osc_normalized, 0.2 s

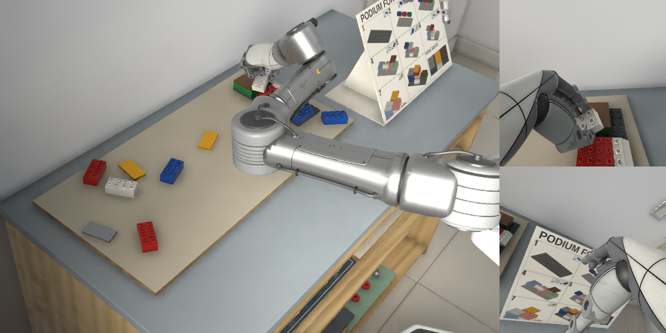R 610 -177 299, 0 0 -100, 100 0 0, 104, tips 9 -10 133, 25 112 135, 7 113 135, -11 113 131. L 790 158 96, 28 -33 -90, -78 -63 -1, 27, tips 15 -30 134, 26 -72 136, 7 -73 135, -11 -45 62. Base. Camera -295 985 979, 60 -45 -66, -54 -84 9

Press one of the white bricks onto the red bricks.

[0.000, 0.000, 0.000, 0.000, 0.000, 0.000, -1.00, 0.000, 0.000, 0.000, 0.000, 0.000, 0.000, 0.000, 0.000, 0.000, 0.000, 0.000, 0.000, -0.020, -0.087, -0.016, 0.185, 0.135, -0.193, 0.77, 0.000, 0.000, 0.000, 0.000, 0.000, 0.000, 0.000, 0.000, 0.000, 0.000, -0.005, -0.006, 0.000, 0.000, 0.000]
